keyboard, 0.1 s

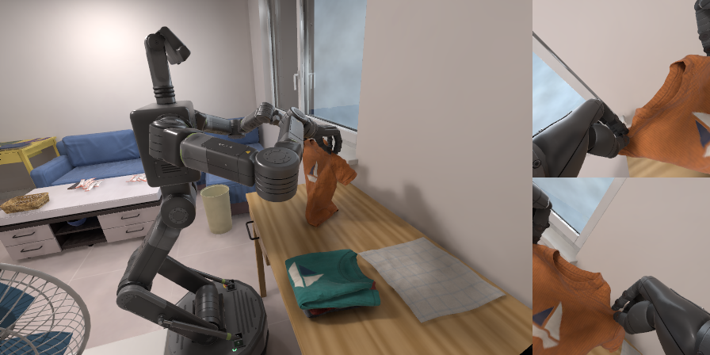R 224 274 875, 37 91 19, 81 -42 42, 0, tips 15 41 124, 25 50 125, 2 48 125, -12 47 122, -27 49 110. L 158 287 1100, 39 92 6, -91 39 -14, 0, tips 15 -39 124, 21 -50 125, 5 -50 125, -12 -47 122, -27 -49 110. Base. Camera 1362, -3 39 92, 100 7 0

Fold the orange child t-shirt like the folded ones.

R> r12 l1 L> d2 r13 w1 e1 l1
